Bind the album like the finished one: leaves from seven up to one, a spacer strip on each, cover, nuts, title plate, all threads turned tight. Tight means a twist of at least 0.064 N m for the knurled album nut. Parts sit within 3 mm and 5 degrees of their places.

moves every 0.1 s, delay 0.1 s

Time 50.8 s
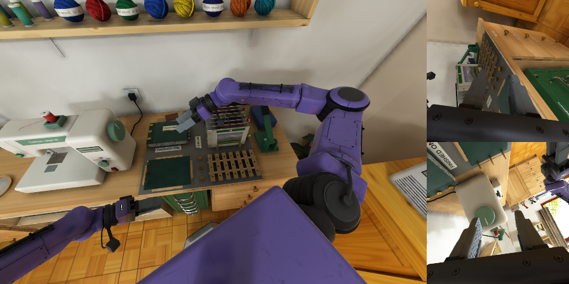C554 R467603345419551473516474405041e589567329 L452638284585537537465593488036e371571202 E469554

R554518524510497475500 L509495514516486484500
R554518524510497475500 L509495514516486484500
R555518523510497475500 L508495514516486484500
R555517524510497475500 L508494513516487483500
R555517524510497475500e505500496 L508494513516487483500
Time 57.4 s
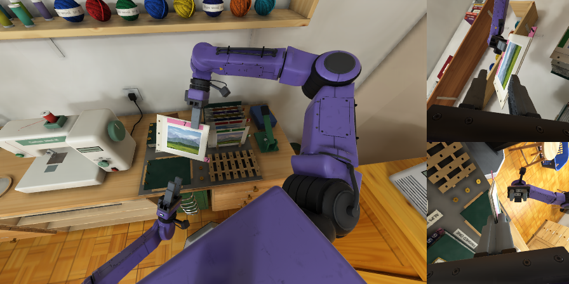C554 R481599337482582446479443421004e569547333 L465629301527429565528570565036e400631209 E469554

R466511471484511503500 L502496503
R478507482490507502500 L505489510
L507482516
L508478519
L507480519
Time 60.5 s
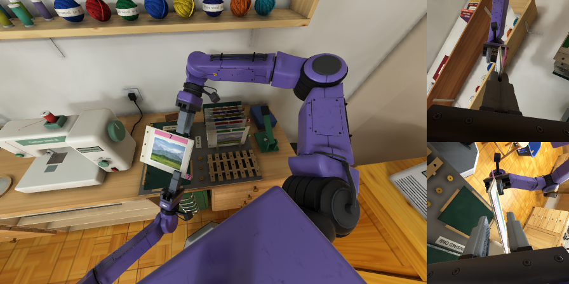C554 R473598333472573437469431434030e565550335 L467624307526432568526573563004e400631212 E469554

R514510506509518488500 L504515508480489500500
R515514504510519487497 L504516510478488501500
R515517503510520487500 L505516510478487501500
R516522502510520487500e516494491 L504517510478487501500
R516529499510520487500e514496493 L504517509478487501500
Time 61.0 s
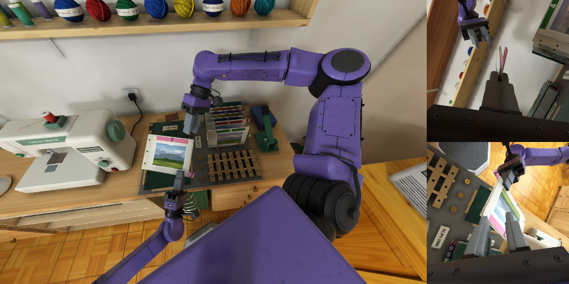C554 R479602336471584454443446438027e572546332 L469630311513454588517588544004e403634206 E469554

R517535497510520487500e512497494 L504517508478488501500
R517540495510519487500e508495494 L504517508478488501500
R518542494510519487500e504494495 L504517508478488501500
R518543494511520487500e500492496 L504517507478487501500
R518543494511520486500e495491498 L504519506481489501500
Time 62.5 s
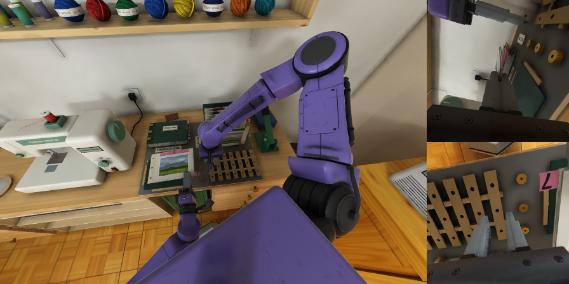C554 R497652330500600500401500486027e558538332 L471647316487500599509600501004e421642199 E469554

hold
hold
hold
hold
R500505500
R500511500
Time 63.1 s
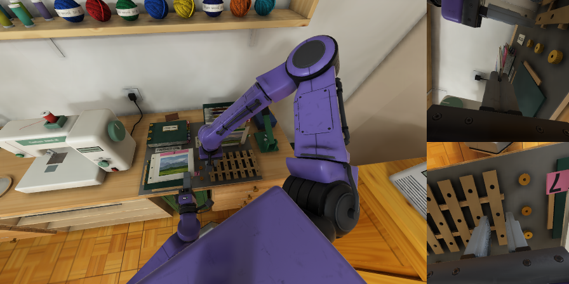C554 R497655330500600500401500487027e555540333 L471647316487500599508600501004e421642199 E469554

R500518500
R500522501
R500519500
R501513500
hold
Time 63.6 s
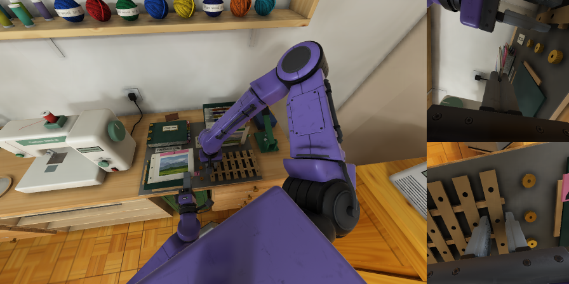C554 R497662330500600500401500487027e552543335 L471647316487500599508600501004e421642199 E469554

hold
R500501500
hold
R500500500500500500485
hold
hold
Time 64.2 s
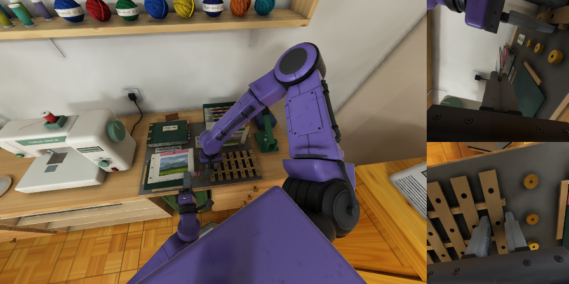C554 R497663330500600500401500487020e551544335 L471647316487500599508600501004e421642199 E469554

hold
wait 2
R500494500e506499499
R500485500
R500470500
R499456500e522478487
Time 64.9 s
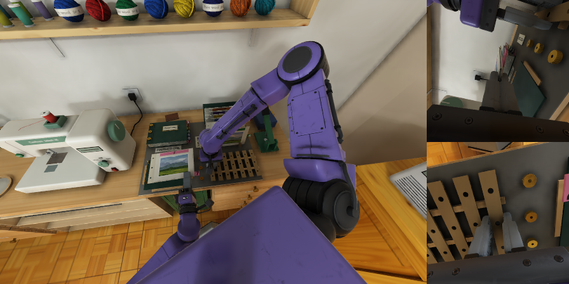C554 R497661330500600500401500487020e552543335 L471647316487500599509600501004e421642199 E469554

R496446499e524475484
R490444498e518476484
R474454495e496481489
R457468492e471486494
R442481489e451493498
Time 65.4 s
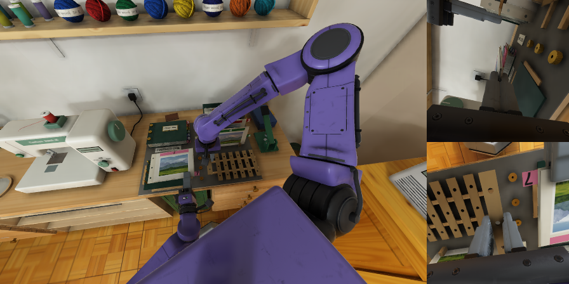C554 R490640330500600500401500487020e556534329 L471647316487500599508600502004e421642200 E469554

R433490488e441499499
R429495486e438505498
R428499486e437510496
R428506486e437516494
R429512486e438522492
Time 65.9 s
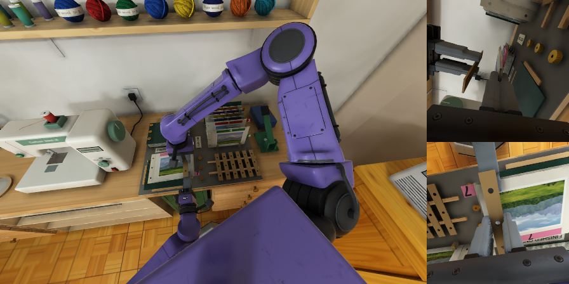C554 R467638326501600500401501487020e537534328 L471647316487500599508600501004e421642199 E469554

R431516487e440527490
R436517488e446528488
R450514490e458524489
R466510493
R481506496
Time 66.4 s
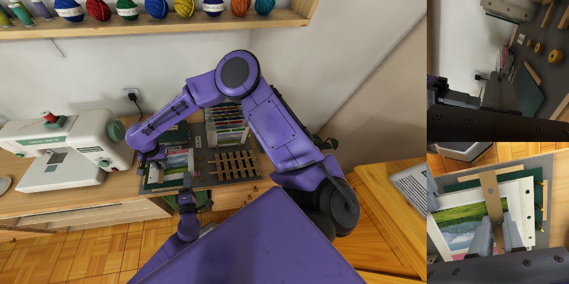C554 R442643321501600500401501487020e514543324 L471647316487500599509600501004e422642199 E469554

hold
hold
hold
hold
L495499499
L490499497
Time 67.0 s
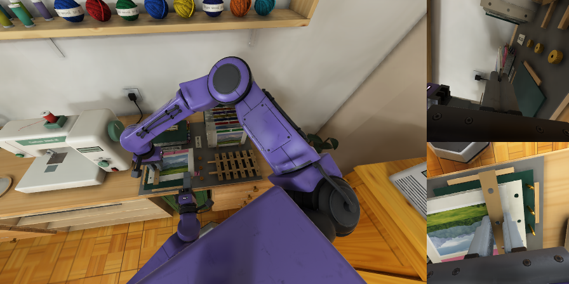C554 R439645320500600500401500487020e510546323 L471647316487500599508600501004e421642199 E469554

L483498496
L479498494
L482498495
L488499497
hold
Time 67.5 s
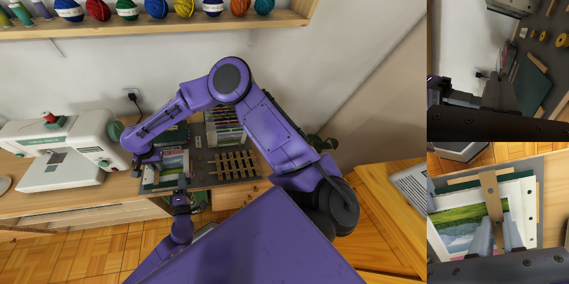C554 R439645320500600500401500487020e510546323 L465647314488500599508600501004e417640197 E469554

hold
hold
hold
L500502499
L500505499
L500508499
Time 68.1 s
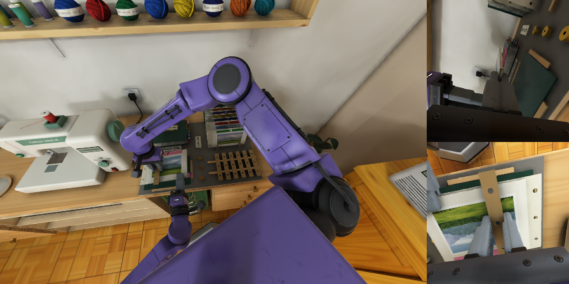C554 R439645320500600500401500487020e510546323 L464647314487500599509600501004e416640197 E469554

L500510499
L500511499
L500511499
L500508500
hold
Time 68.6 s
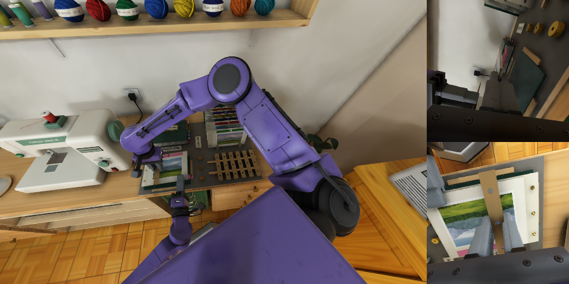C554 R439645320500600500401500487020e510546323 L463651314487500599508600502004e416640196 E469554

L500502500
hold
hold
L500505500
L500509500
L500514500
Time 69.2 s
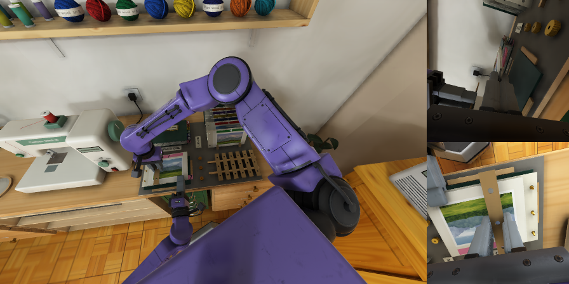C554 R439645320500600500401500487020e510546323 L463652314487500599508600501004e416640197 E469554

L500516500
L500513500
L500507500500499500510
L500503500
L501501499
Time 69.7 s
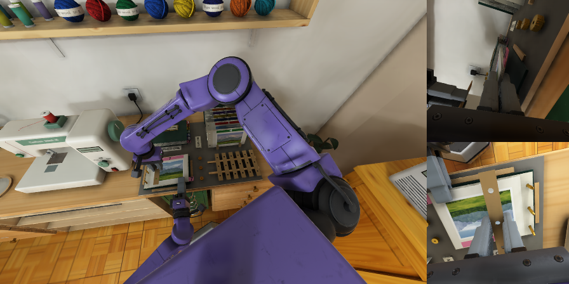C554 R439645320500600500401500487020e510546323 L463657314487499599508600502014e417640197 E469554

L505500499500500500500
L511500498
L521500495
L530500493
L536499488
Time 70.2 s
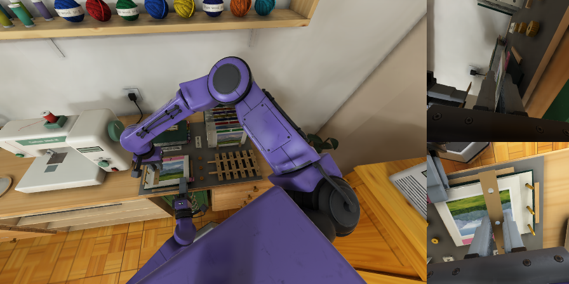C554 R439645320500600500401500487020e510546323 L466657313487500599509600502014e419641197 E469554

L536498484e524507494
L530497478
L523497474
L514497479
hold
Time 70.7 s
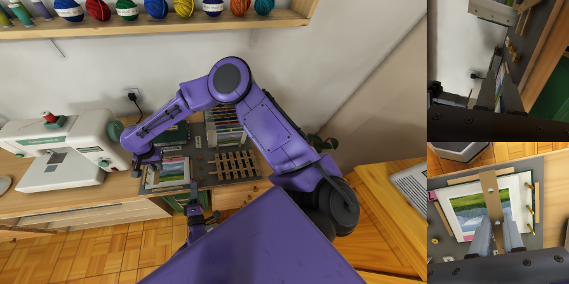C554 R439644320500600500401500487020e510546323 L479657306487500599509600501014e426643195 E469554

L502499495
hold
hold
hold
R492501501
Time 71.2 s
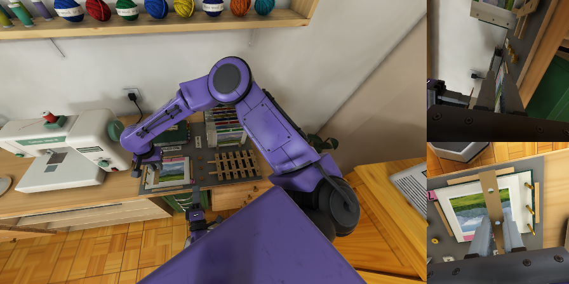C554 R439644320500600500401500487020e510546323 L480656303487500599509600502014e427643193 E469554

R484503502
R470506504
R461509505
R459511504
R464513503
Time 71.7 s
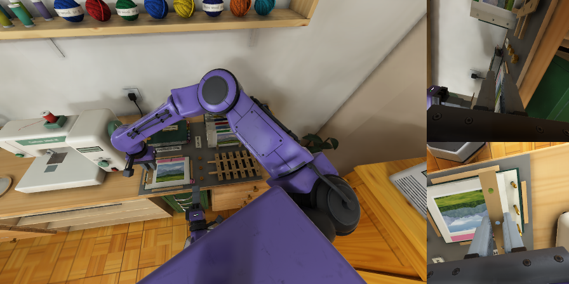C554 R429646322501600500401501487020e504551321 L480656303487500599509600502014e427643193 E469554

R476516502
R488517501e489521496
R495516501
R499513500
R500509500
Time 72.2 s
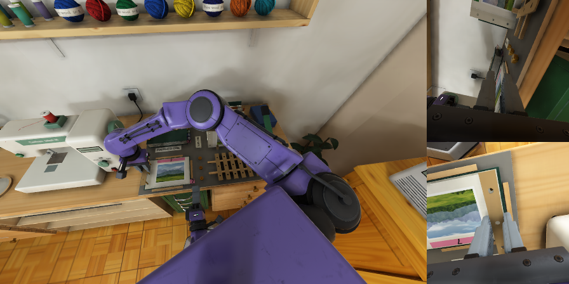C554 R422652322500600500401500487020e497560317 L480656303487500599509600502014e427643193 E469554

R500505500
hold
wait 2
R500501501
R500503501
R500505501
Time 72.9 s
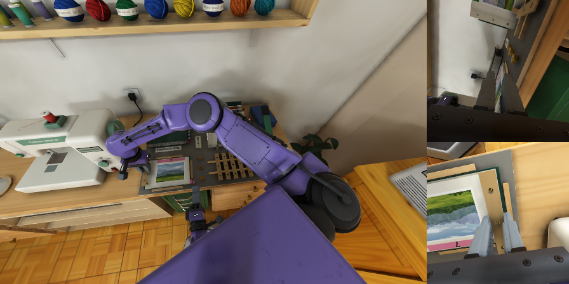C554 R422654322500600500401500487020e497562317 L480656303487500599509600502014e427643193 E469554

R500507500
R500507500
hold
hold
hold
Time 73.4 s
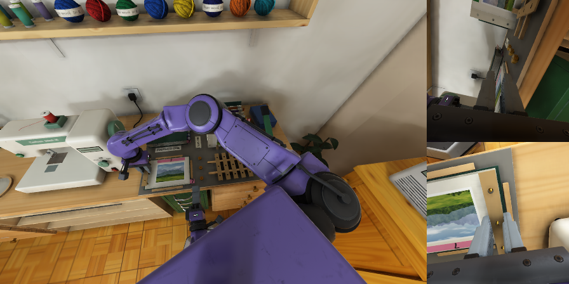C554 R421656323500600500401500487020e496563317 L480656304487499599508600502014e426643193 E469554

R501503500
R501500500
R501498500
R501496500
hold
R500498499
R500502499
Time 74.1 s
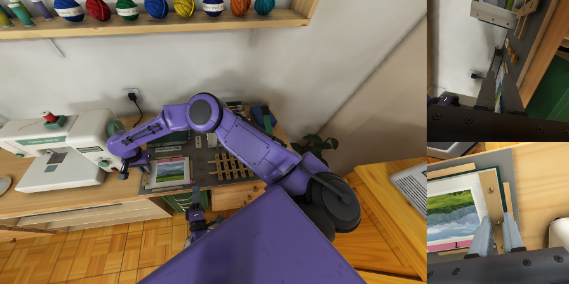C554 R422655323500600500401500487020e497562317 L480656303487500599509600502014e427643193 E469554

R500506499
R500507500
hold
R500503500
hold
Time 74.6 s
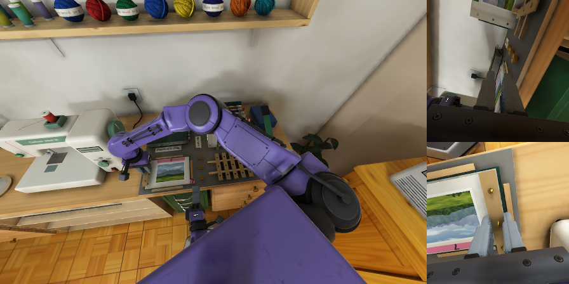C554 R422656322500600500401500487020e496563317 L480656303487500599509600502014e427643193 E469554

hold
hold
R500505500
R500509500
R500514500
